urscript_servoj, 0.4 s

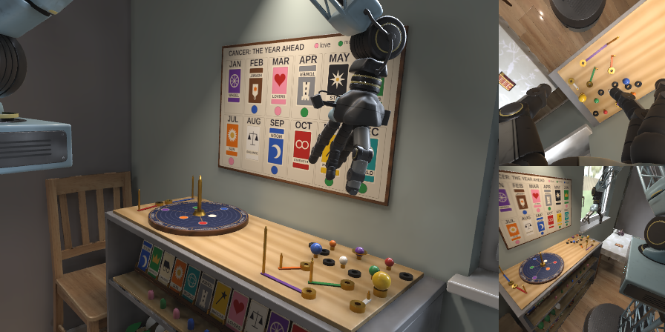R joints 51 41 7 90 -5 59 -83, 543 -493 1164, -12 13 -98, 75 67 0, 109, tips 0 -69 176, 30 124 157, 0 63 179, -30 125 157. Torso joints 716. Camera -181 -782 1301, 80 58 -16, 59 -80 5
servoj([0.8819, 0.7198, 0.1258, 1.5644, -0.0890, 1.0377, -1.4570])
rq_move(72)
set_thumb([0.000, -0.069, 0.176])
set_index([0.030, 0.124, 0.157])
set_middle([0.000, 0.063, 0.179])
set_ring([-0.030, 0.125, 0.157])
set_torso([0.716])

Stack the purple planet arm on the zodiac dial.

servoj([0.8470, 0.8011, 0.0878, 1.4087, 0.0163, 1.1526, -1.2188])
rq_move(71)
set_thumb([0.000, -0.067, 0.176])
set_index([0.030, 0.125, 0.156])
set_middle([0.000, 0.066, 0.178])
set_ring([-0.030, 0.125, 0.156])
